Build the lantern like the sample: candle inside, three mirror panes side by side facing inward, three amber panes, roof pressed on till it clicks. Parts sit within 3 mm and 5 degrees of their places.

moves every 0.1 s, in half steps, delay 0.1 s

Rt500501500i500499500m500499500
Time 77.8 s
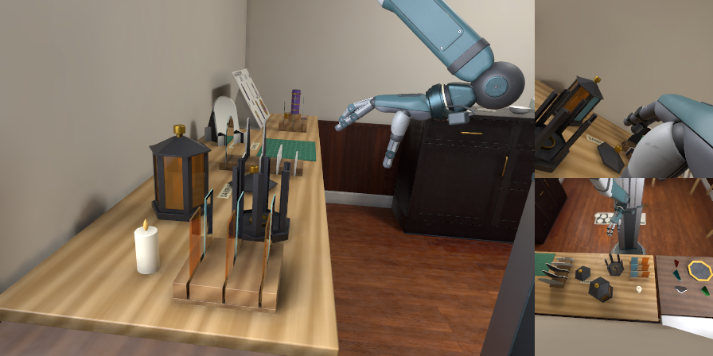C519 R550544430458588523427452549096t515488623i521606624m504606625e542448440

R486500494499496499500t500512501i500488501m500488500
R463500485499488496500t500511501i500487501
R435500477499480493500t500514501i500487501m500488500
R414500469496474490500t500512500i500489500m500488500
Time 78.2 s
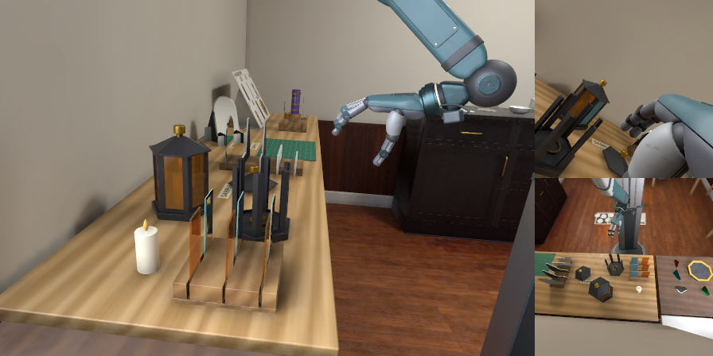C519 R543544427459589519422455543078t515500624i521592626m504594625e538442434

R401500462496474490500t500506501i500497500m500498500
R396500459497474489500t501523498i500486499m500492499
R396500459497476489500t500505500i500497500m500498500
R394498458496478487500t501522497i500486499m500490499
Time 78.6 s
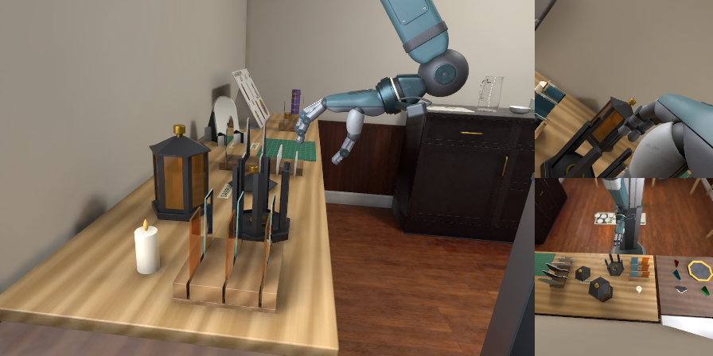C519 R525545420463592510413461530054t515515625i521582625m504587625e532430424

R394498458497480486500t500492500i500504500m500498500
R394500458499482487500
R394500458499484487500
R394500458499484487500
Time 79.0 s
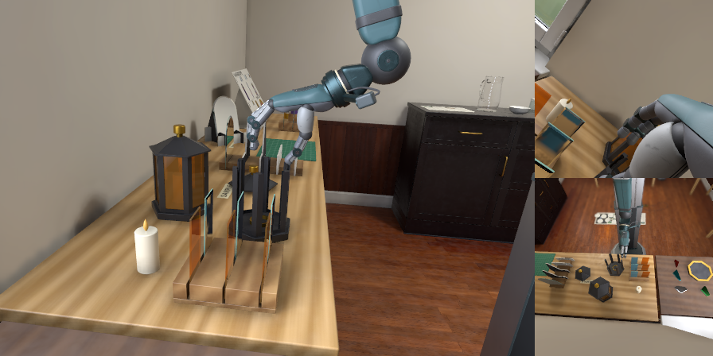C519 R503545412471595504406470518055t516513624i521583625m504583625e530417412

R394500458499486487500
R394500458500488489500
R396500457500488489500
R396500457500488489500
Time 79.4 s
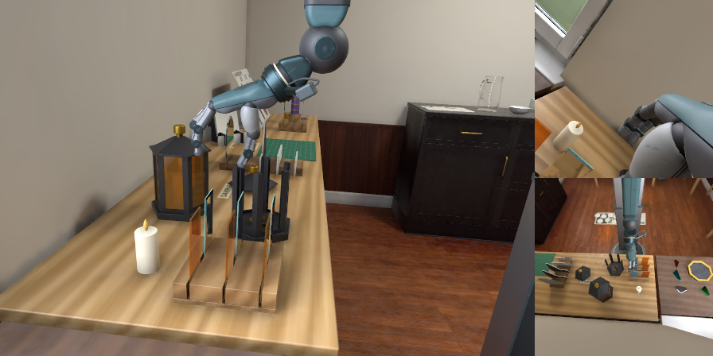C519 R480545403479598501403479509059t515510624i521584625m504584625e529412404

R397500458500490489500
R400500461500492489500
R420506467500494492500
R445514478500496494500
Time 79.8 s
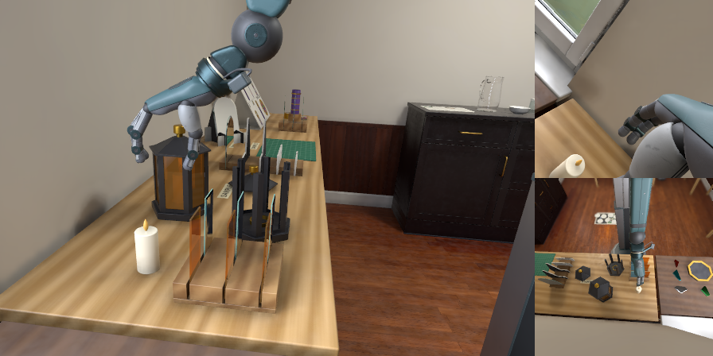C519 R459545395487599500401487502059t515510624i521584625m504584625e528415398

R472516488500498497500
hold
R499502499
hold
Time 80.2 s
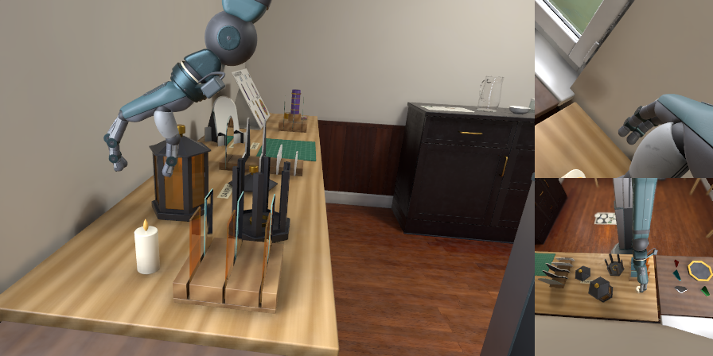C519 R454548393490599500401490500059t515510624i521584625m504584625e528420396

hold
R501504501
R501516501e500516500
R500534500e500534500
R500548500e500548500
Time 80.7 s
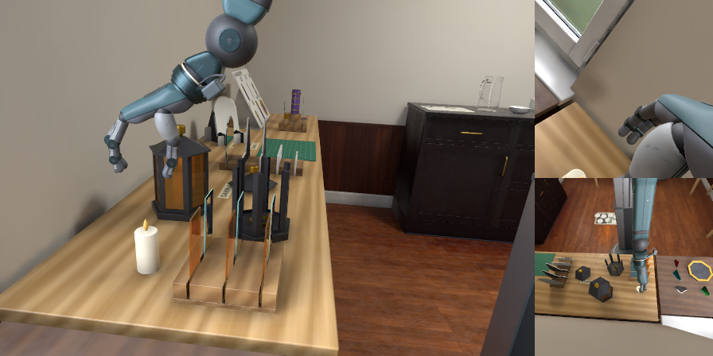C519 R454549393489599500401489500059t515510624i521584625m504584625e528421396

R500552500e500552500
R500550500e500550500
R500548500e500548500
R500544500e500542500
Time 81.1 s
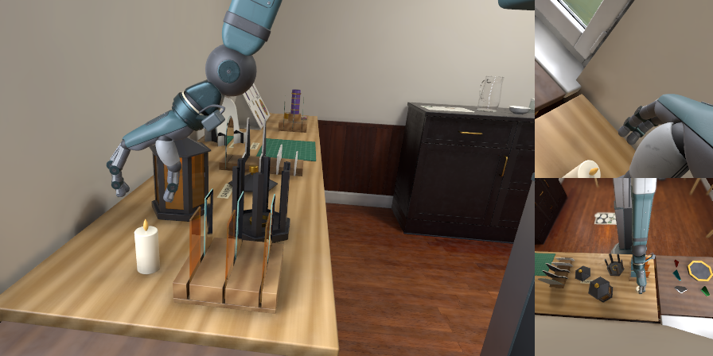C519 R454560393489599500401489500059t515510624i521584625m504584625e528432396

R500534500e501534501
R500518500e501520499
hold
hold
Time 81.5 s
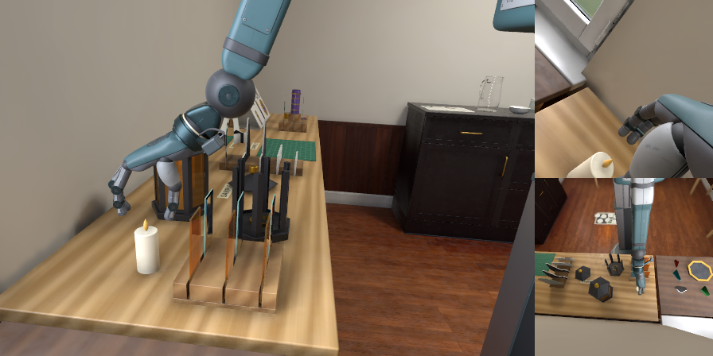C519 R454567392489599500401489500059t515510624i521584625m504584625e528439396

hold
hold
R499522501
R496546501
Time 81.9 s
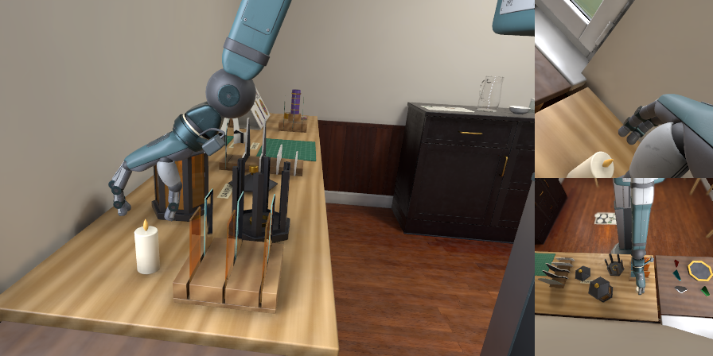C519 R454567392489599500401489500059t515510624i521584625m504584625e528439396

R496556501
R496548501
R499528501
R500510500
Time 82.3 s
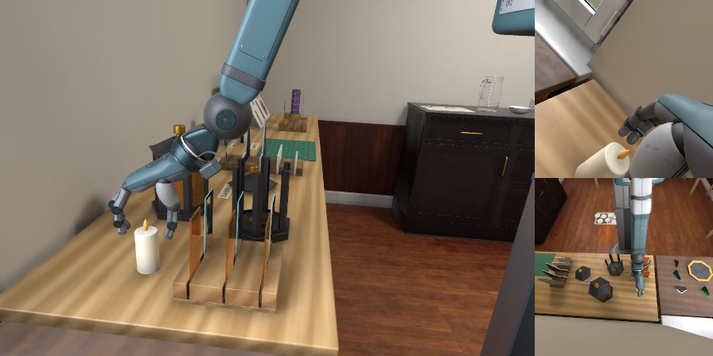C519 R453578393490599500401490500059t515510624i521584625m504584625e528450396

hold
hold
Rt500513500i500488500m500488500
hold
Rt500512500i500488500m500488500
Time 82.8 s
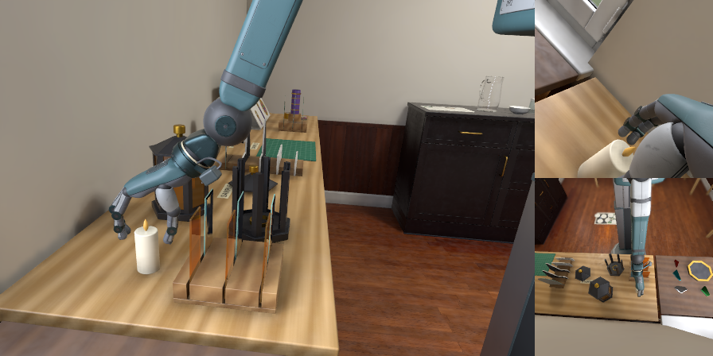C519 R453578393489599500401489500054t515512624i521582626m504582625e528451396

Rt500503500i500499500m500497500
Rt500503499i500496499m500499500
Rt500511497i500492498m500498499
Rt501518495i499487497m500495498
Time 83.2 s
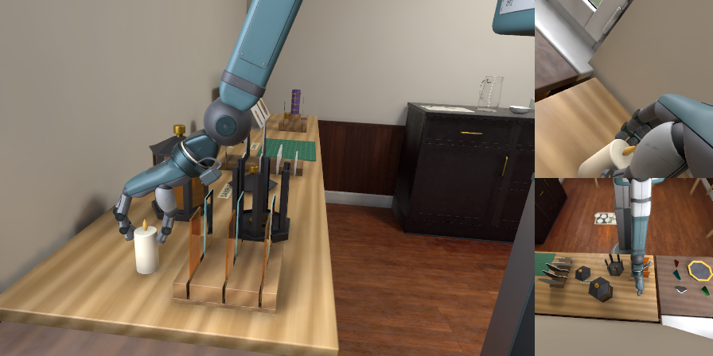C519 R453578393489599500401489500035t516522624i521572625m504572625e528451396

Rm500494498
R500486500t502517496i499488497m500493498
R500462500
R500432500
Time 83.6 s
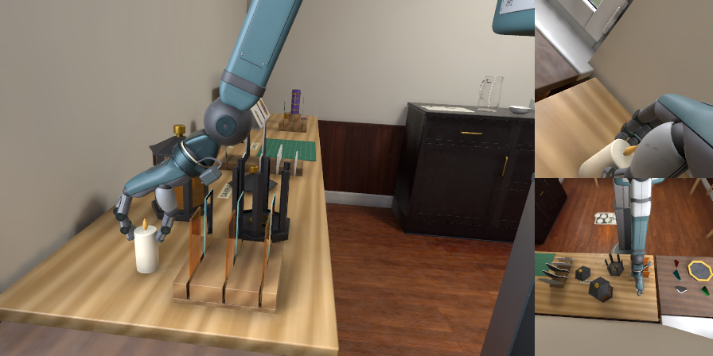C519 R453577393489599500401489500031t515524624i521570625m504571624e528450396

R500408500
R500392500
R500388500
R500388500
